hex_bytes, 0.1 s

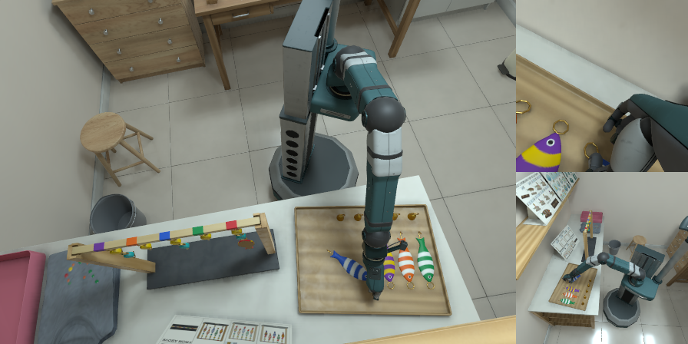R 294 1097 49, 17 98 -3, -18 0 -98, 22, tips 16 21 107, 17 73 108, 6 43 74. Base. Camera 1908, -9 91 40, 99 10 0

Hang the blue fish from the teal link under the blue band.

7F5801852800800800C55800800800800800800800800800800800800
